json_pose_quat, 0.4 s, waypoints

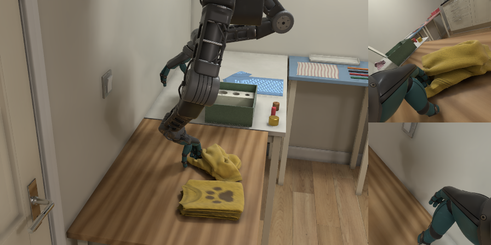R 258 -191 231, -1 0 -100, 97 25 -1, 80, tips 15 -1 124, 21 94 125, 4 94 125, -12 95 122. L 140 107 20, -1 -1 -100, 51 86 -1, 55, tips 15 -12 125, 21 -82 126, 4 -82 125, -12 -83 121. Base. Camera -72 1683 965, 14 -89 -44, -99 -16 2
{"right": {"position": [0.258, -0.191, 0.231], "rotation": [0.002, -0.613, -0.790, 0.004], "gripper": 0.080, "thumb": [0.015, -0.001, 0.124], "index": [0.021, 0.094, 0.125], "middle": [0.004, 0.094, 0.125], "ring": [-0.012, 0.095, 0.122]}, "left": {"position": [0.140, 0.107, 0.020], "rotation": [0.003, -0.262, -0.965, 0.005], "gripper": 0.055, "thumb": [0.015, -0.012, 0.125], "index": [0.021, -0.082, 0.126], "middle": [0.004, -0.082, 0.125], "ring": [-0.012, -0.083, 0.121]}, "base": [0.000, 0.000, 0.000]}

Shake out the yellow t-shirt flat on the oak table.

{"right": {"middle": [0.004, 0.093, 0.125]}, "left": {"position": [0.140, 0.106, 0.018]}}
